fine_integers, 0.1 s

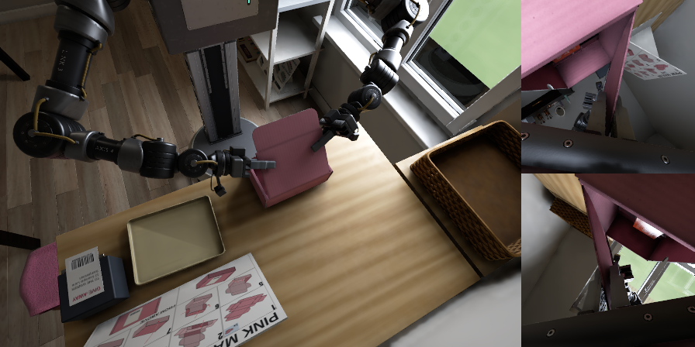R 532 -33 142, 25 93 -28, -71 -2 -71, 8. L 532 112 140, 28 -92 -28, 71 0 70, 8. Base. Camera 796 -209 720, -38 22 -90, 42 91 4
53241,-3347,14184,-16308,9006,3352,764,53177,11234,14033,16213,9269,-3152,811,0,0,0

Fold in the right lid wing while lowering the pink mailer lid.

52579,-3047,13419,-16114,8357,2634,2263,52500,10809,13277,16099,8640,-2393,433,-1,-1,0
